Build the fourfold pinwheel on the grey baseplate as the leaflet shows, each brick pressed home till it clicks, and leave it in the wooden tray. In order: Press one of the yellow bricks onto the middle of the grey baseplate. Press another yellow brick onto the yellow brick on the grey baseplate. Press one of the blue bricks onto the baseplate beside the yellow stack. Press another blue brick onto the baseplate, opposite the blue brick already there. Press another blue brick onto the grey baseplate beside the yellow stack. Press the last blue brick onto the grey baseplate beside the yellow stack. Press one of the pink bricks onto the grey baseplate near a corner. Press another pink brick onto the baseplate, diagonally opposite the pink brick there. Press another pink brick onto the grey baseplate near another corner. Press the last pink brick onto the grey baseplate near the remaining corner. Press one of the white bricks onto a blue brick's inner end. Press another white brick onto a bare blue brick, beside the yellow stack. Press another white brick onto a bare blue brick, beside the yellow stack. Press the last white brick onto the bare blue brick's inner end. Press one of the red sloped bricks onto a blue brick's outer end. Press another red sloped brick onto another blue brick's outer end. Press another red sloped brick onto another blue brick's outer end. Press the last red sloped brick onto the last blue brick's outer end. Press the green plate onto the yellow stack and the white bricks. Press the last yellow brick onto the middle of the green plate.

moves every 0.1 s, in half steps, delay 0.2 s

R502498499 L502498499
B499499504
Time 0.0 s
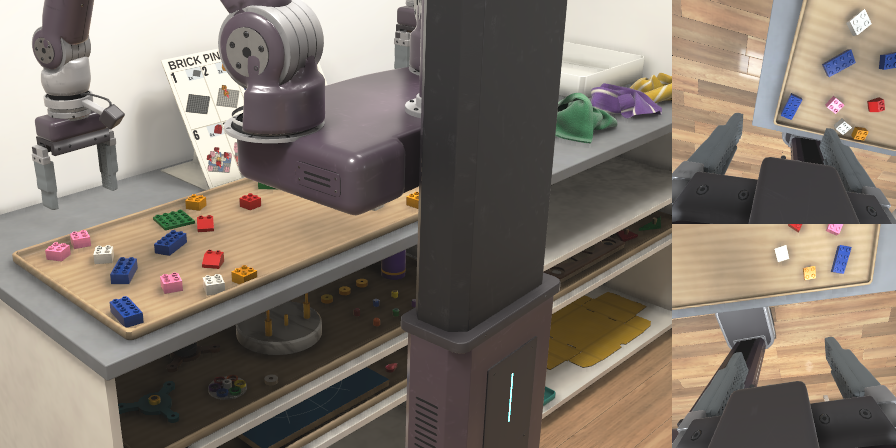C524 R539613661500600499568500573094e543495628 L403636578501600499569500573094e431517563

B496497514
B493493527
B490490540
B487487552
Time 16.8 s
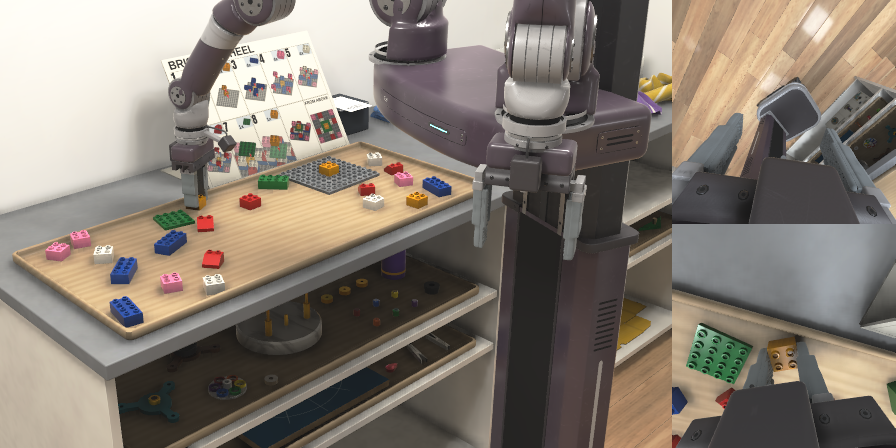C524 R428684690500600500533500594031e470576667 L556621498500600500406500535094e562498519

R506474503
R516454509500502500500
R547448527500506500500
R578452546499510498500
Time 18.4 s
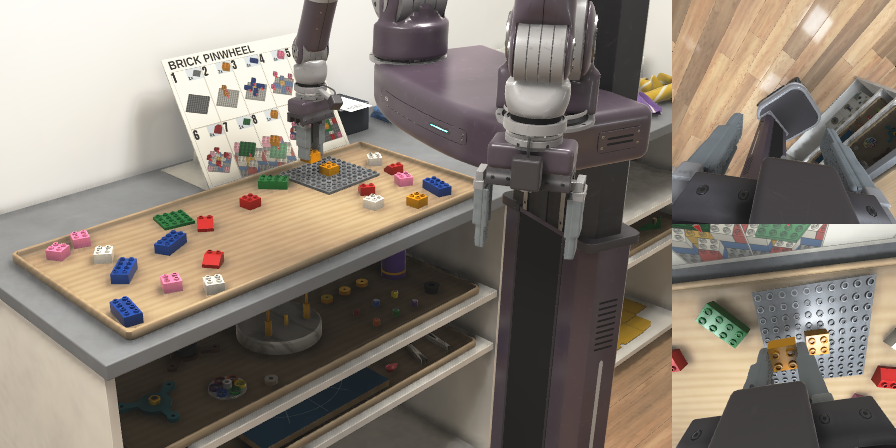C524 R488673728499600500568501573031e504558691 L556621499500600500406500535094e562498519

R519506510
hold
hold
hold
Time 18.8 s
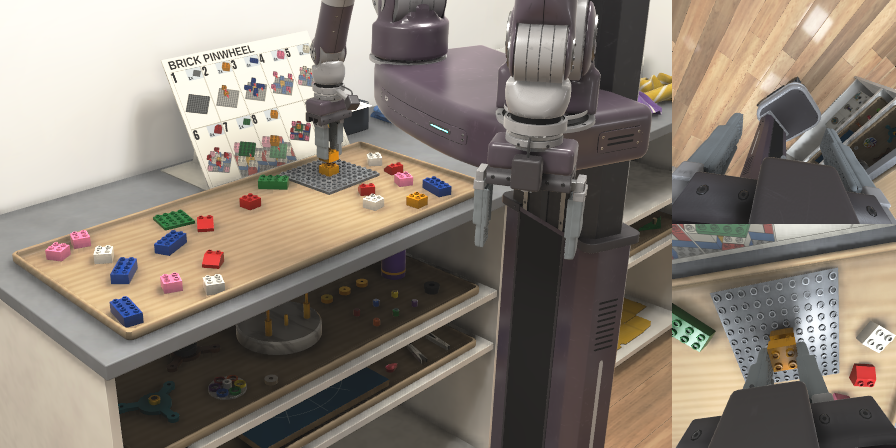C524 R496674733500600500570500571031e510561694 L556621499500600500406500535094e562498519

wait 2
R499500498
hold
R499498498
hold
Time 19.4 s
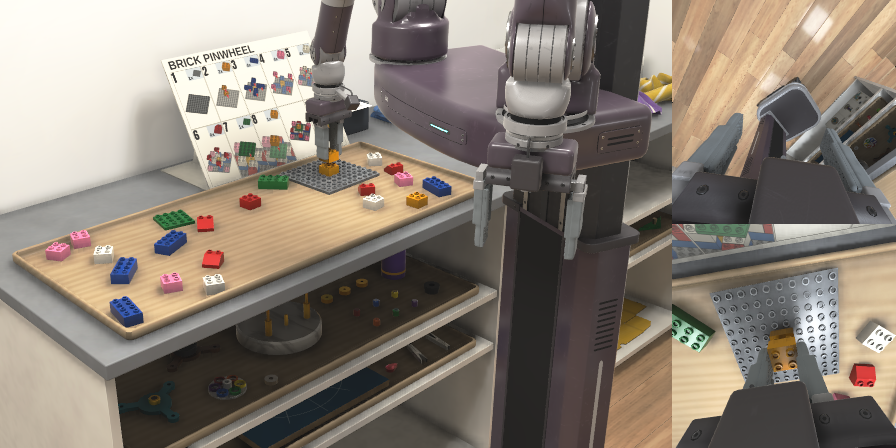C524 R496675733500600500570500571031e510562694 L556621499500600500406500535094e562498519

hold
R499502498
R501506497
R501508497
R501508497
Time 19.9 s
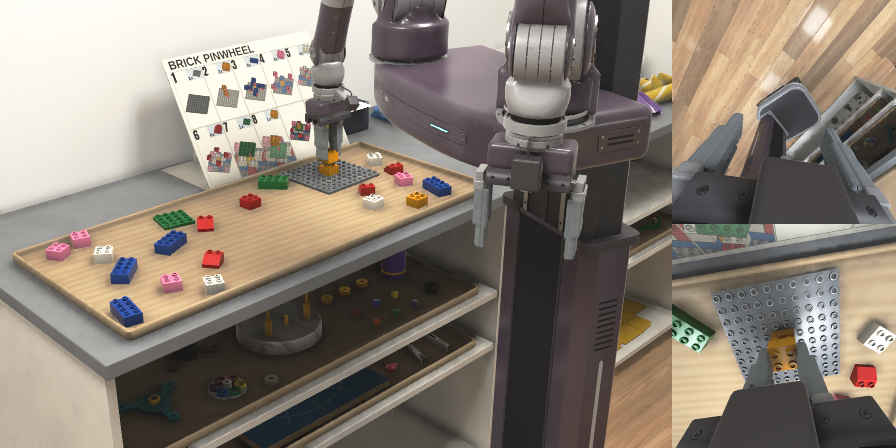C524 R496675733500600500570500571031e509562694 L556621499500600500406500535094e562498519

R501506497
R500502496
R501500497
R503500501
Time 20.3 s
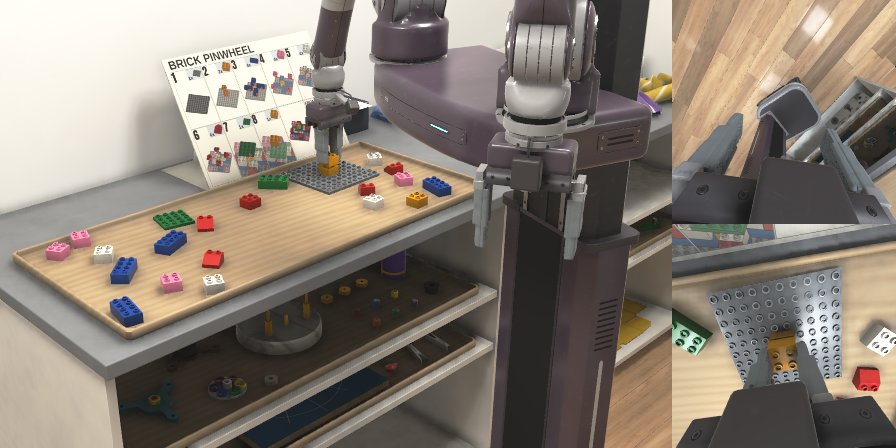C524 R496677733500600500570500571031e509563694 L556621499500600500406500535094e562498519

R500500500
R497502499
R497510499
R499516498
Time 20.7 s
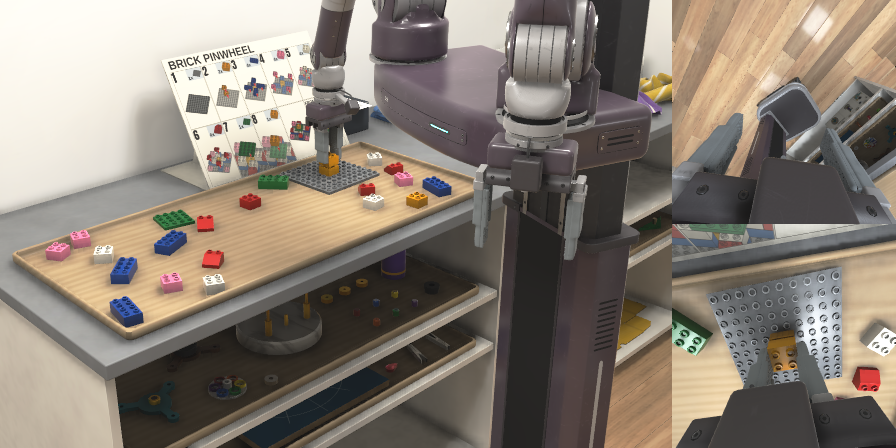C524 R496677733500600500570500571031e510564694 L556621498500600500406500535094e562498519

R499510498
R499500498
hold
hold
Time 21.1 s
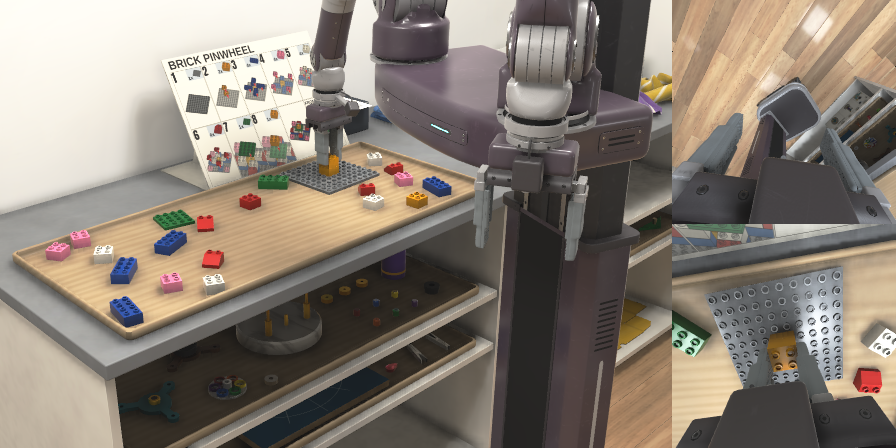C524 R496678733500600500570500571031e509565694 L556621498500600500406500535094e562498519

hold
R499500498500500500514
hold
hold
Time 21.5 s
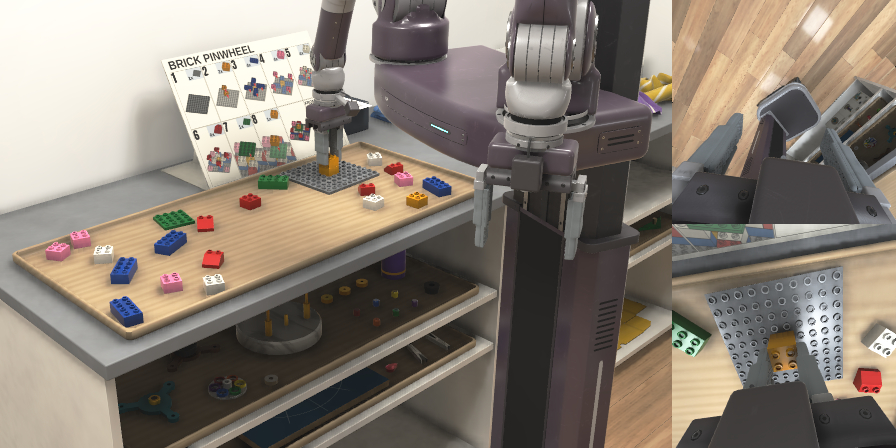C524 R496678733500600500570500571033e509564694 L556621499500600500406500535094e562498519

hold
R502492499
R502470499
R497450490
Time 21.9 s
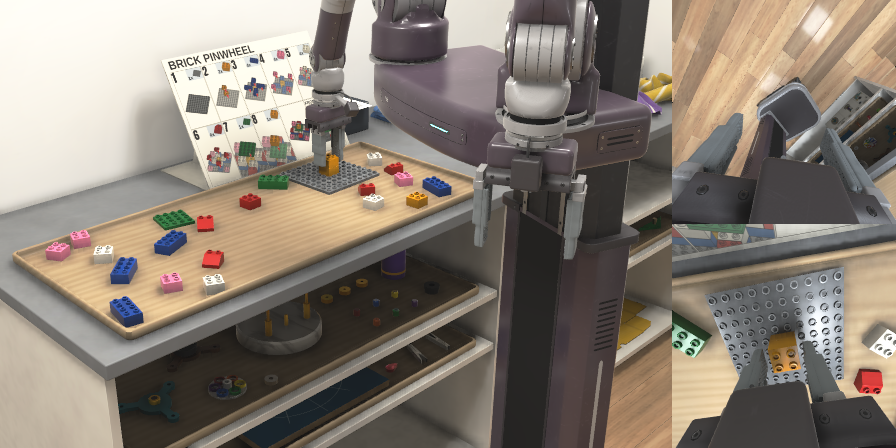C524 R496678733500600500570500571045e509565694 L556621499500600500406500535094e562498519

R476454456
R456470417500502500500
R446484393
R442494386498502501500
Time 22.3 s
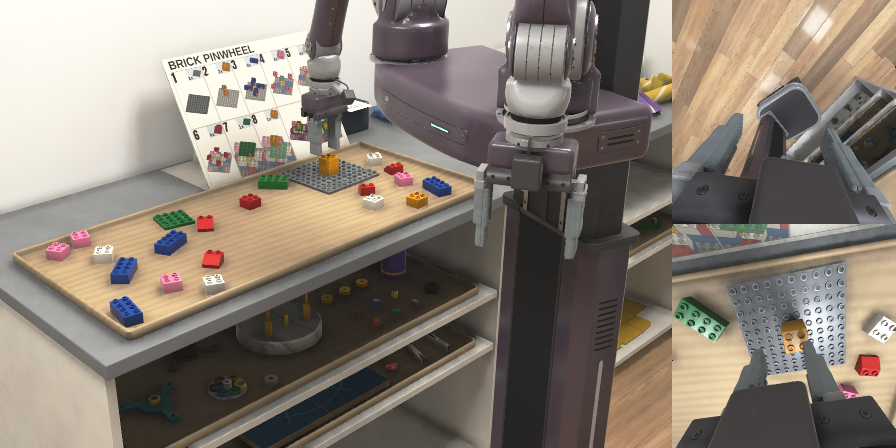C524 R493670727500600500570500571045e508556691 L556621499500600500406500535094e562498519

R441498384498504501500
R441498384498504501500
R441498384498504501500
R441500384498506501500
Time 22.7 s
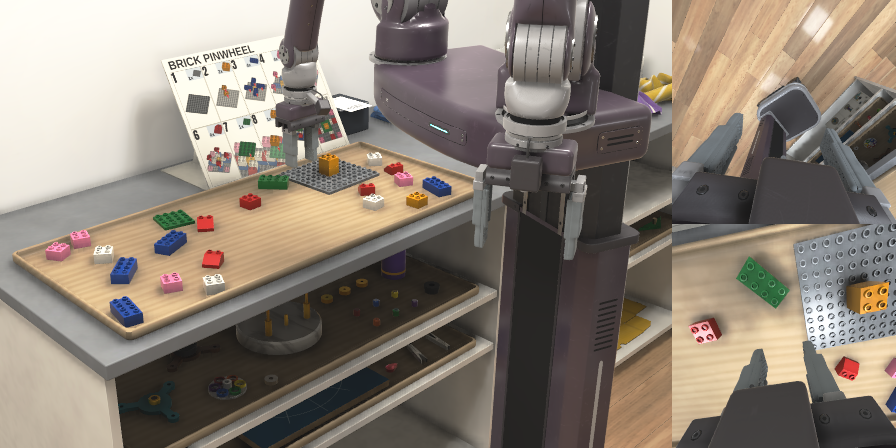C524 R480669702500600501572499569045e499549680 L556621498500600500406500535094e562498519

R441500384496506502500
R443500383496506502500
R443498383498506501500
R441498384498506501500
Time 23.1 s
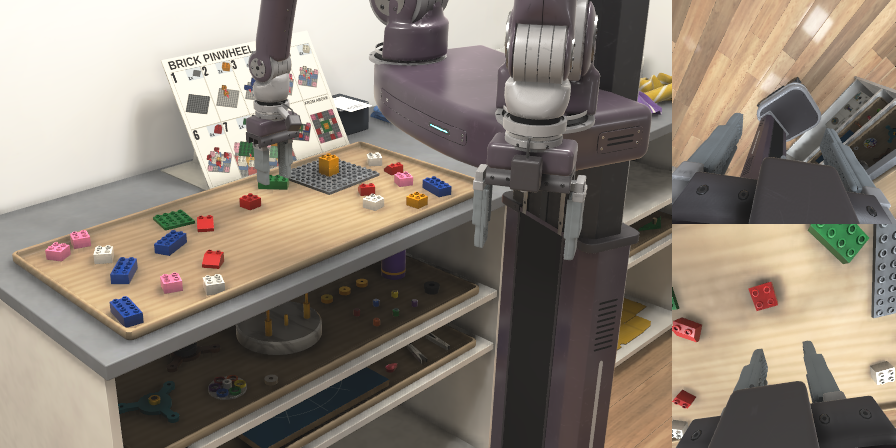C524 R468669678500600501575499566045e488546666 L556621498500600500406500535094e562498519

R441500384496506502500
R441500384496506502500
R441498384496506502500
R443498383496504502500
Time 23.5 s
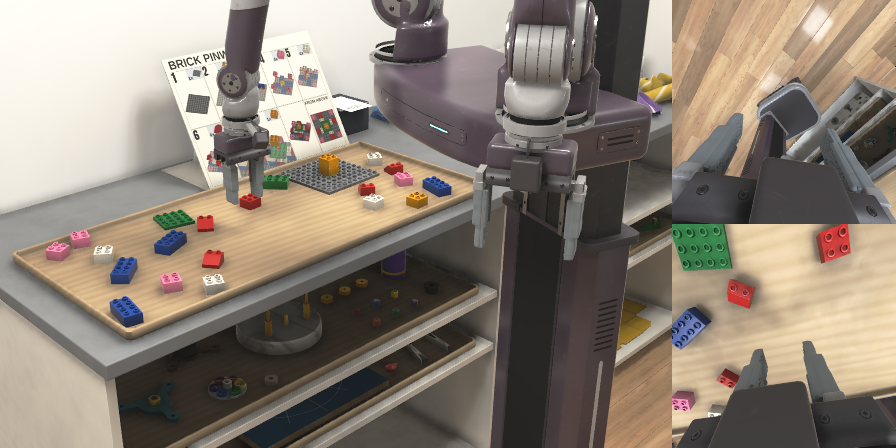C524 R456669653500600501578499563045e478546649 L556621498500600500406500535094e562498519

R440498382496504502500
R443500383496506502500
R443500383496506502500
R444498385498506501500
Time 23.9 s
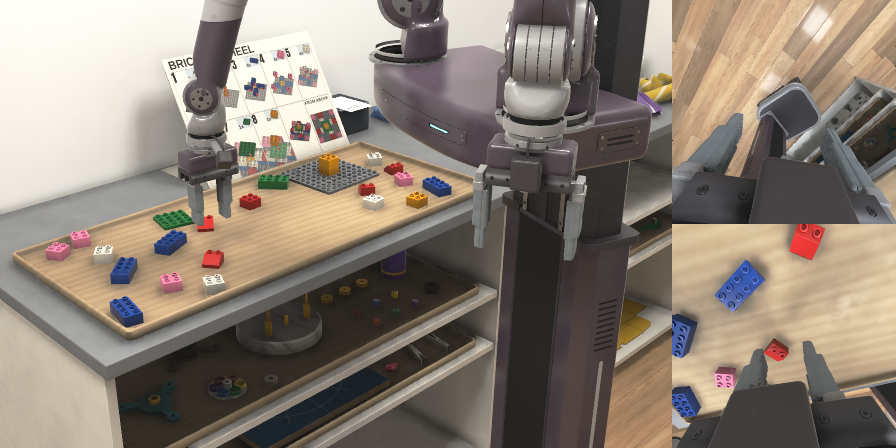C524 R443669629500600501580499560045e472547632 L556621498500600500406500535094e562498519

R442498386497506499500
R441498384496506500500
R443500383496504502500
R445504387
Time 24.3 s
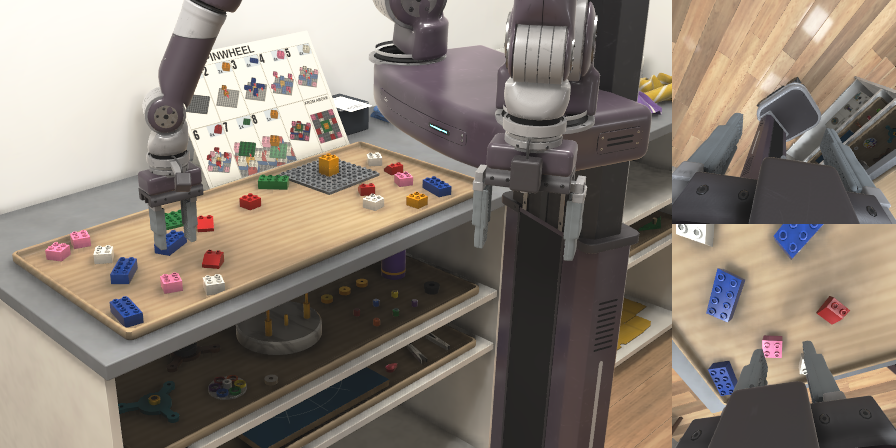C524 R431669604501600501583499556045e468553616 L556621498500600500406500535094e562498519

R447514395498502501500
R452526405
R472536440496502502500e500580475 Le498500496
R488538474
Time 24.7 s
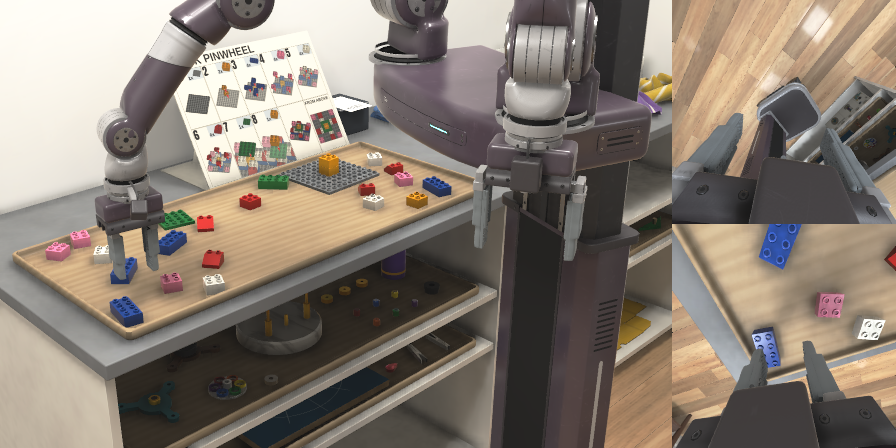C524 R419671581501600501584499554045e465564603 L556621498500600500406500535094e562498519

R497524495
hold
hold
hold
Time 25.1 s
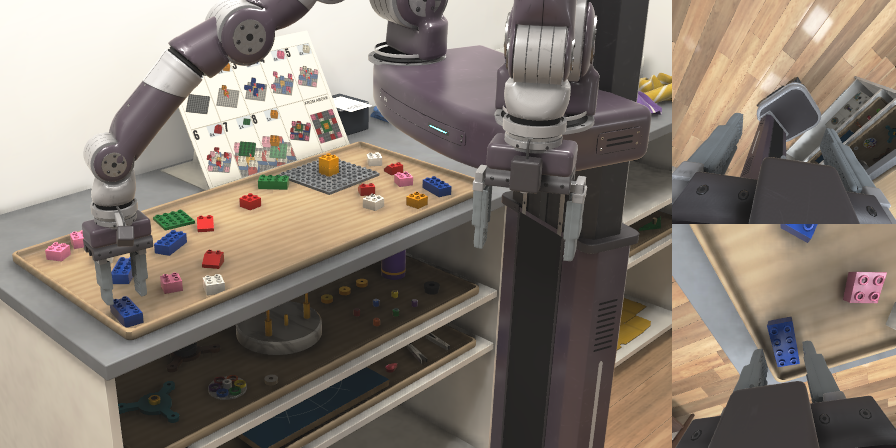C524 R416677575500600500584500554045e465577599 L556621498500600500406500535094e562498519

hold
hold
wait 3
R502512504500498500500
R501524506
